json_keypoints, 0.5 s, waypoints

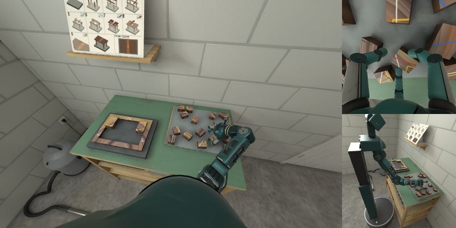R 539 -185 50, 18 18 -97, -68 -69 -26, 52, tips 0 -39 153, 28 16 152, -28 16 153. Base. Camera 107 15 731, 64 13 -76, 20 -98 0
{"arm": {"points": [517.6, -207.2, 166.2, 563.9, -160.2, 59.6, 514.7, -210.0, 40.9], "thumb": [0.0, -39.0, 152.5], "index": [28.1, 16.2, 152.3], "middle": [-27.8, 16.0, 152.8]}, "base": [0.0, 0.0, 0.000]}

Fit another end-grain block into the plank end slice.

{"arm": {"points": [518.2, -204.4, 204.9, 559.3, -162.2, 96.4, 520.3, -202.2, 81.5], "index": [18.8, 10.8, 149.0], "middle": [-18.4, 10.4, 149.8]}}
